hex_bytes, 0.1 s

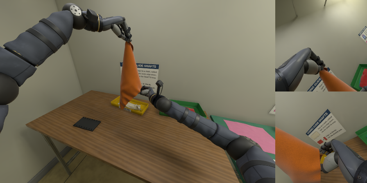R -2 256 548, -89 11 44, 45 0 90, 42, tips 15 18 124, 21 76 125, 4 76 125, -13 76 121, -27 78 110. L -42 -34 524, 55 69 46, -59 72 -37, 0, tips 10 -43 124, 20 -46 124, 4 -53 127, -13 -47 122, -28 -49 110. Base. Head 0 26. Camera 1399, 0 44 90, 100 0 0

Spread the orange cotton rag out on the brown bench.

80A81E82A800800800A427FF83A8008007C78008007C78008007C88008017C8800800800800800800800FFF800800800800800800800800800800800800800800800800800800800800
